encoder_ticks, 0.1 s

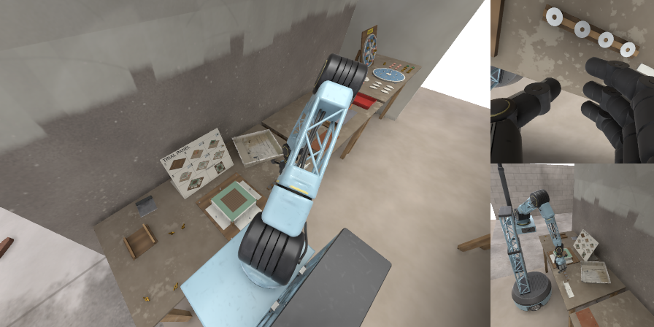R joints 72 56 12 114 -44 15 48, 331 -496 104, 0 0 -100, 34 -94 0, 26, tips 0 -26 176, 30 23 178, 0 23 178, -30 24 178. Torso joints 786. Base. Head -43 50. Camera -3 151 1083, 47 -44 -77, -68 -73 0
2863,2686,2186,3343,1551,2216,2596,26,0,-26,176,30,23,178,0,23,178,-30,24,178,786,0,0,2048,1560,2617

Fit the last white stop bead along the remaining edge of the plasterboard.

2943,2709,2252,3290,1468,2262,2391,26,0,-26,176,30,24,178,0,23,178,-30,24,178,786,0,0,2048,1561,2617
